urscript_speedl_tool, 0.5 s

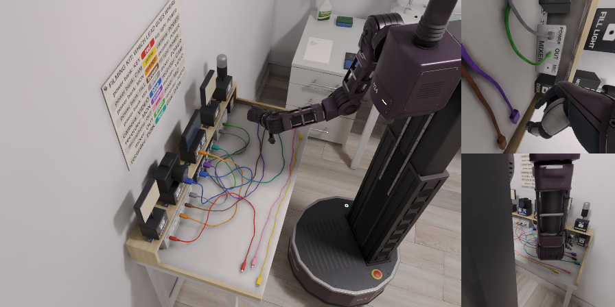R 108 1218 1170, 22 60 77, -96 0 28, 15, tips 12 20 104, 13 59 106, 5 36 62, -8 33 56, -18 33 50. Base. Camera 2048, 0 78 62, 100 0 0

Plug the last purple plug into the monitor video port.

speedl(in_tool([0.018, -0.007, 0.060, -0.19, -0.01, -0.17]), a=5)
rq_move(207)
set_thumb([0.000, 0.000, 0.000])
set_index([0.000, 0.000, 0.000])
set_middle([0.000, 0.000, 0.000])
set_ring([0.000, 0.000, 0.000])
set_little([0.000, 0.000, 0.000])
set_base([0.000, 0.000, 0.000])
